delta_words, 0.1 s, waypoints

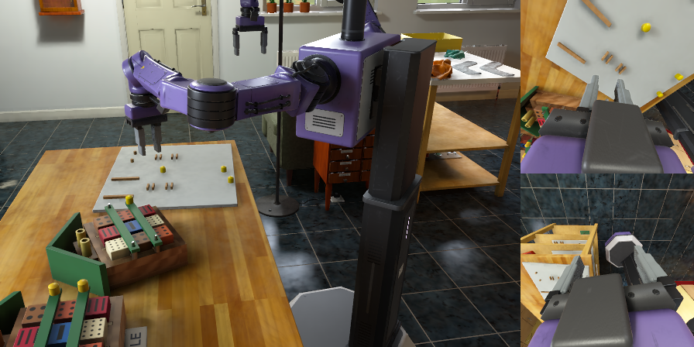R -36 318 1753, 0 100 0, 94 0 35, 94. L -292 464 1153, 0 100 -1, 83 0 56, 32. Base. Camera 596, 0 42 91, 100 0 0

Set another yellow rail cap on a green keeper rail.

R right 0 L right 2 down 3 away 68 cw 3 B500500500
